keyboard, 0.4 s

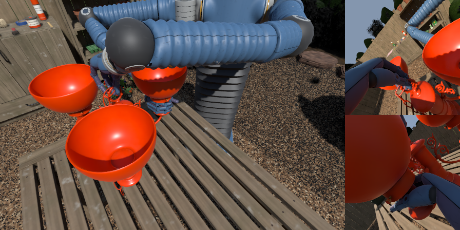R -20 454 524, 84 1 -55, -55 -1 -84, 12, tips 14 18 148, 23 50 140, 6 41 138, -10 51 138. L -180 302 416, -20 96 18, 71 27 -65, 0, tips 19 -37 145, 23 -47 144, 7 -39 141, -10 -53 136. Camera 651, -2 70 71, 100 3 0

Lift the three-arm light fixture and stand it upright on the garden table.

R> d52 s25 q1 x12 middle 0 1 0 L> d54 s30 q1
